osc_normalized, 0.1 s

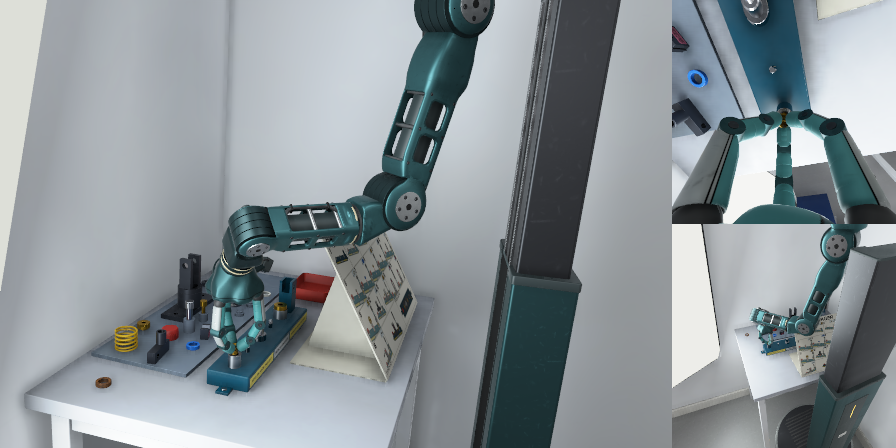R 392 147 76, -1 -6 -100, -65 76 -5, 7, tips 0 -12 151, 10 6 152, -10 6 152. Base. Camera 79 1100 563, 15 -96 -25, -98 -17 8

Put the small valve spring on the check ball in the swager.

[0.002, 0.003, -0.001, 0.000, 0.000, 0.000, 1.00, 0.000, 0.000, 0.000, 0.000, 0.000, 0.000, 0.000, 0.000, 0.000, 0.000, 0.000, 0.000]
